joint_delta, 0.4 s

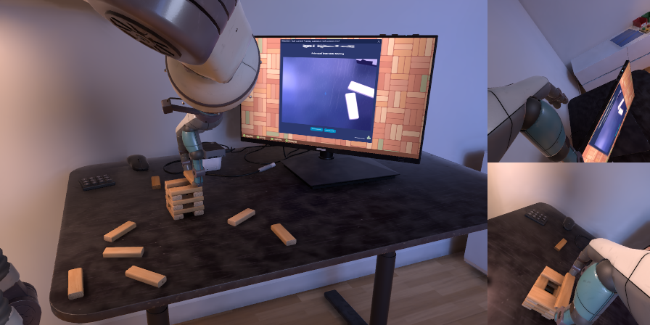R joints 65 52 -91 112 79 -40 -30, 479 -90 99, -1 0 -100, 12 99 0, 46, tips 21 13 153, 22 104 155, 9 55 79. L joints 81 13 -38 83 32 -106 36, 814 32 599, 0 0 -100, -100 0 0, 119, tips 21 14 152, 30 -130 154, 6 -130 154. Torso joints 567. Camera 142 -918 424, 47 82 -32, 86 -50 -1

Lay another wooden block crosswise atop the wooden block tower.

R495497499492503503492485t500510500i501490500m500500500 L500500500499500500500500t500500500i500500500m500500500
